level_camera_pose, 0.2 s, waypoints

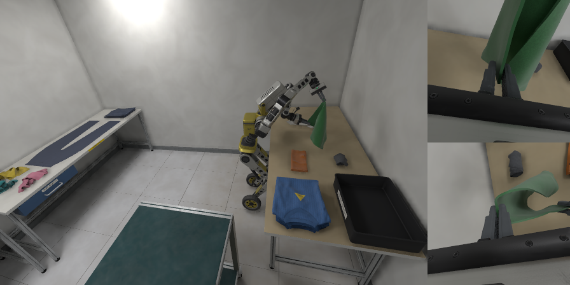R 765 657 1461, 41 80 -44, -84 52 17, 3. L 702 876 1519, 88 34 -35, -37 0 -93, 12. Base. Camera 1913, -7 54 84, 99 13 0
R691664615541580456416552517003 L675719630588534465463500407012 B500500500

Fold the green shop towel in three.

R691664615541580456416552516002 L676719630587534465463500407012 B501500500
